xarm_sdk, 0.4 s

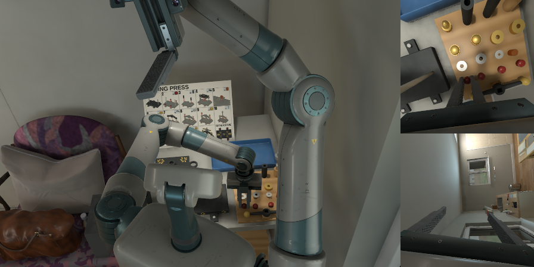R -2 -6 1904, -93 -35 9, 0 -25 -97, 128. L 557 91 888, 0 0 -100, 38 -92 0, 20. Base. Camera -316 -307 2119, 63 41 -66, 49 -87 -7
right.set_servo_cartesian([-1.7, -6.3, 1903.5, -85.0, 13.4, 112.0])
right.set_gripper_position(850)
left.set_servo_cartesian([557.1, 91.1, 888.5, 180.0, 0.0, 22.4])
left.set_gripper_position(132)
base.move(0.0, 0.0, 0.0)

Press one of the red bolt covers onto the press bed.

right.set_servo_cartesian([-2.3, -6.3, 1903.5, -85.0, 13.4, 112.0])
left.set_servo_cartesian([497.8, 142.5, 910.1, 179.8, 0.0, 28.9])
left.set_gripper_position(0)
base.move(-0.1, 0.1, 0.0)
